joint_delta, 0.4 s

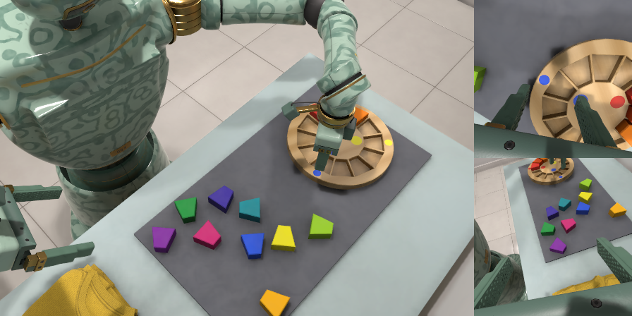R joints 72 54 -12 124 -100 111 -57, 444 -187 1012, 8 77 -63, 100 -6 5, 110. L joints 104 57 -74 105 134 -127 -53, 545 301 852, 0 0 -100, -57 82 0, 60. Torso joints 141. Base. Camera 825 -171 1600, -43 36 -83, 64 77 0

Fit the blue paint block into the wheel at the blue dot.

R499500501500501500500500 L523344467349583531591500 B500500500
